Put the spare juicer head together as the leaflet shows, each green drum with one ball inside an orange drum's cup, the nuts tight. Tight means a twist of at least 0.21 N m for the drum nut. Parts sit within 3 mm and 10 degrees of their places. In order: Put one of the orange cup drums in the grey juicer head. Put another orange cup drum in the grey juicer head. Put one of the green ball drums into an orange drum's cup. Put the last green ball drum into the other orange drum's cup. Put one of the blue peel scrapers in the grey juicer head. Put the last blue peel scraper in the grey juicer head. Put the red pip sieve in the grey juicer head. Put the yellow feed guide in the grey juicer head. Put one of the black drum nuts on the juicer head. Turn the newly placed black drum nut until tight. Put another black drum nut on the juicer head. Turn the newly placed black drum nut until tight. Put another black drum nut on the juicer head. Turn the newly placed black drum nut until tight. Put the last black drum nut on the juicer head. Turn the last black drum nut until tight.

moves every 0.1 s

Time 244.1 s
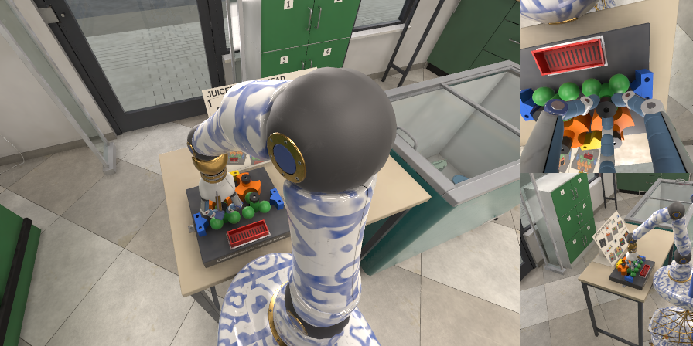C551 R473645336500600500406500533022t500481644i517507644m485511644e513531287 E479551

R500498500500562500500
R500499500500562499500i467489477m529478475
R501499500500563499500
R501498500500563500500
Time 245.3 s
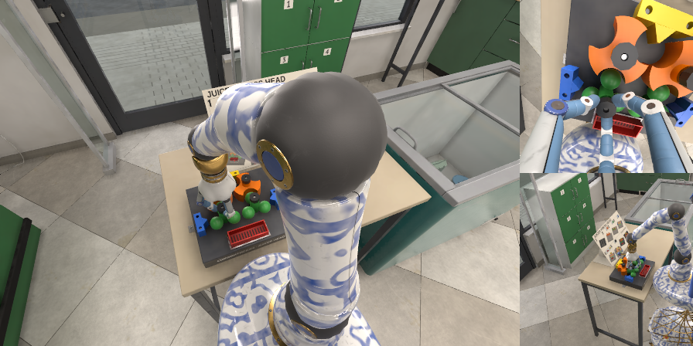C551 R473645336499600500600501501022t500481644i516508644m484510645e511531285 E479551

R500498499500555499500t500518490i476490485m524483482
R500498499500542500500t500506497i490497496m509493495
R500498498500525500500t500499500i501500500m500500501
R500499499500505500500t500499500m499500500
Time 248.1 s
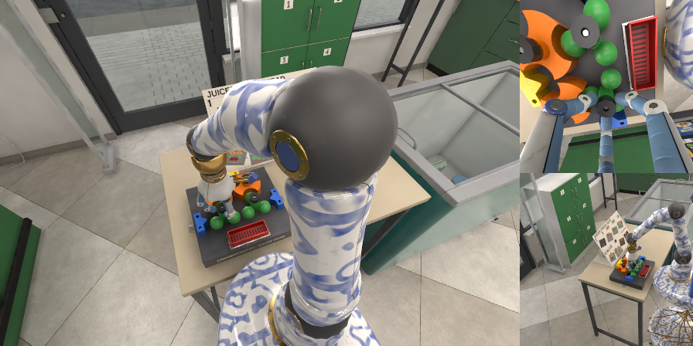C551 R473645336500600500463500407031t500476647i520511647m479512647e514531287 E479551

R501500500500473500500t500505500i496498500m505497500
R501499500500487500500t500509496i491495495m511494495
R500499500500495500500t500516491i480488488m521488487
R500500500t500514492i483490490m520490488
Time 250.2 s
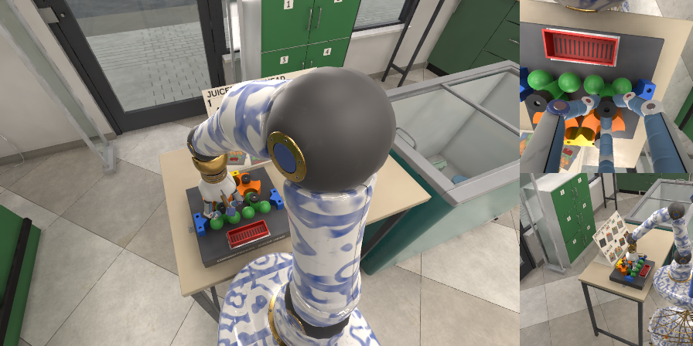C551 R473645336500600500401500517022t500482645i517509645m483510646e513531287 E479551

R500498499500559500500
R500498500500559500500
R500498500500559500500
R500498500501560499500
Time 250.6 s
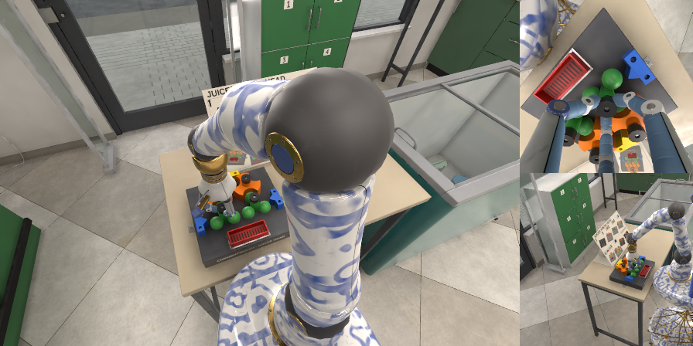C551 R473645336500600499447500585022t500482645i517509645m483510646e513531287 E479551

R500498500501559499500
R500498500500559500500
R500498500500559500500
R500497500500559500500i466482474m534482473
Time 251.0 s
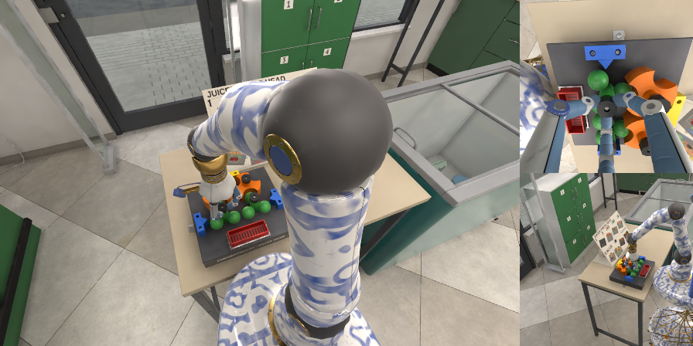C551 R473645336500600500530500596022t500482645i517509645m484510646e512531286 E479551

R500497500500559500500
R501498500500558500500
R501498500500555500500e497500496
R501497500500550499500
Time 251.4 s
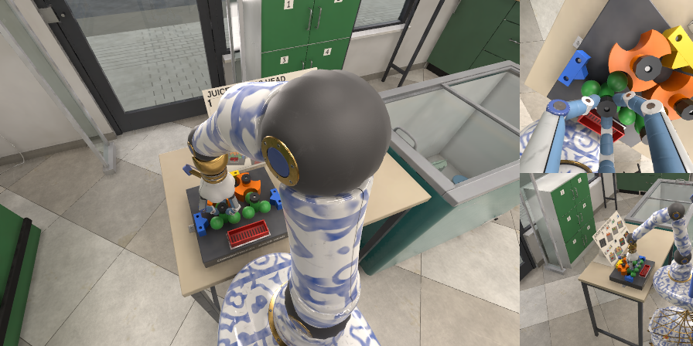C551 R473645336499600499590501543022t500482645i517509645m484510646e512531286 E479551

R501497500500544499500
R501498500500539500500i465484473
R501497500501534500500
R501497500500530500500
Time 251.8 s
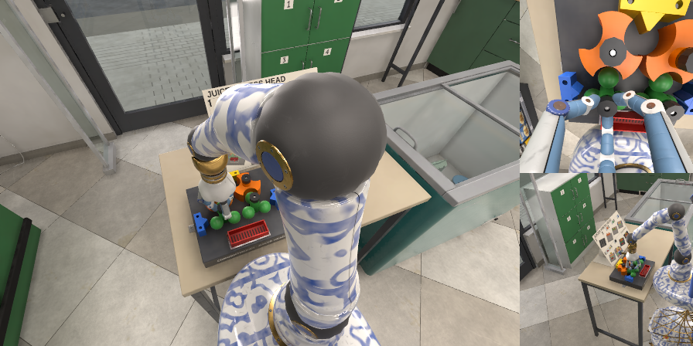C551 R473645336500600500600500492022t500482645i518508645m485511645e511531285 E479551

R501497501500526500500
R502497501500522500500i463486474m531479474
R502497501500519500500
R502497501500515500500i462488473m529478474
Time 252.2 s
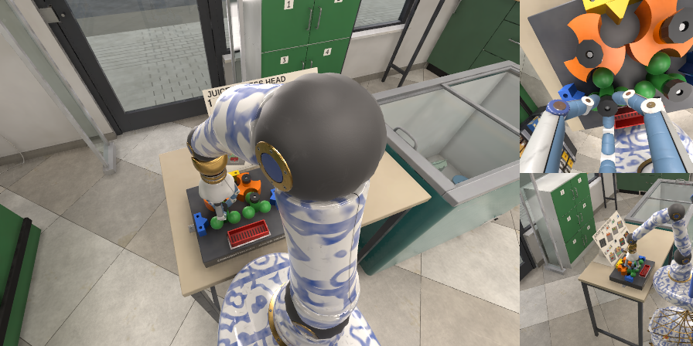C551 R473645336500600500590500456022t500482645i519507646m487512645e511531285 E479551

R502497501500509500500
hold
Ri461490473m528476474
hold
Rt500520489i468488479m522480482
R502497500500499500500t500507497i488497495m508493495
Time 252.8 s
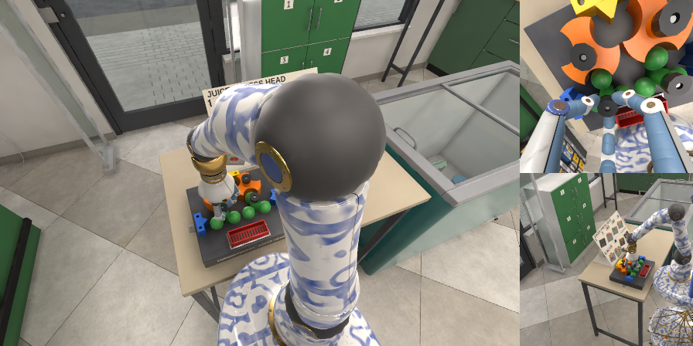C551 R473645336500600500586500449022t500482645i519506645m487513645e511531285 E479551

R502498500500496500500t500499500i501500500m501500500
R502498500500490500500t500499500i501501500m500501500
R501498500500482500500t500499499i502501500m500501499
R501499500500466500500t500499499i502502500m500501499
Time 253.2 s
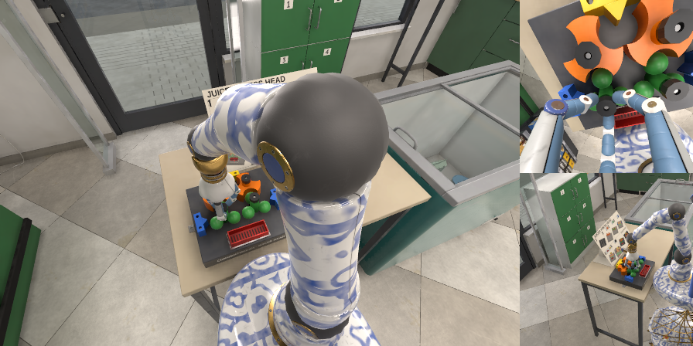C551 R473645336500600500591500458027t500478646i520507646m484514646e511531285 E479551

R501499500499451500500t500496499i505504500m495503499
R501500500499442500500t500493500i504505500m492502500
R500500500500439500500t500494501i503505501m492500501
R500500500500438500500t500497501i501504501
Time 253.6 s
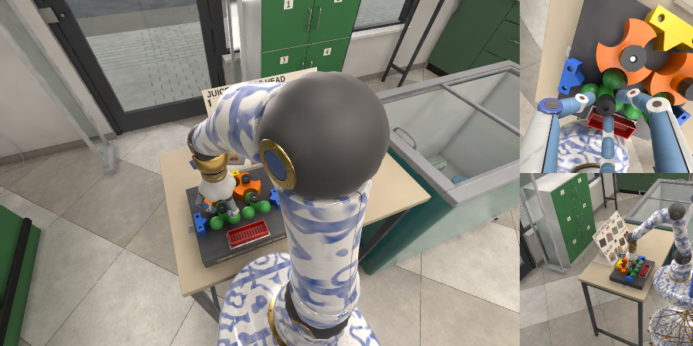C551 R473645336500600499596500527037t500473645i524511646m479516646e512531285 E479551

R500500500500438500500
R500500500500438500500
R500500500500438500500t500502500i497499500m501498500
R500499500500440500500t500507500i495498500m506496500
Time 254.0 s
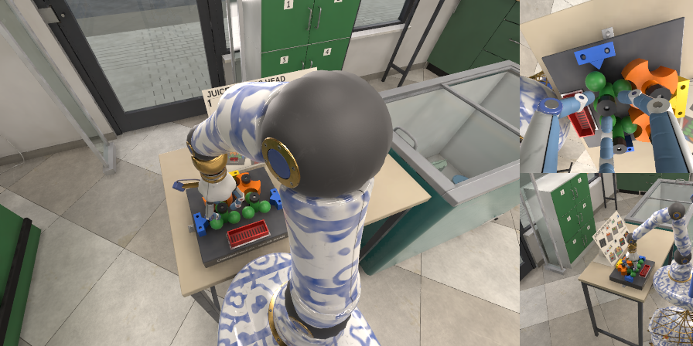C551 R473645336500600500539500592041t500472646i525513647m476515646e512531286 E479551

R500500500499443500500t500510500m508495500
R500500500499456500500t500504500i495498500m504498500
R500500500500472500500t500504500i496498500m504498500
R501499500500492500500t500499500i496497500m504498500
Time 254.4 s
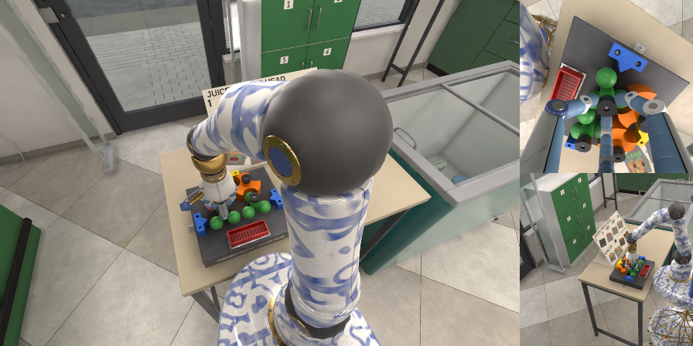C551 R473645336500600500467500594028t500478647i519511647m481511647e512531286 E479551

R501499500500507500500i495497500m501500500
R500500500500518500500t500510496i486492493m513492493
R500500500500522500500t500522489i473485482m526485482
R501500500500522500500t500527485i467482474m532481475
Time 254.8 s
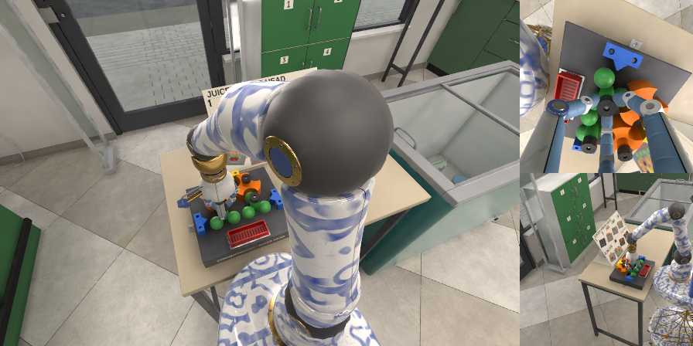C551 R473645336500600500485500599023t500481646i518508647m484511646e512531286 E479551

R501499500500520500500t500524486i468485476m529481477
R500499500500517500500t500524486i466487476m528479477
R500499500500515500500t500526484i462488472m529476474
R500498500500513500500i461489472m528475474
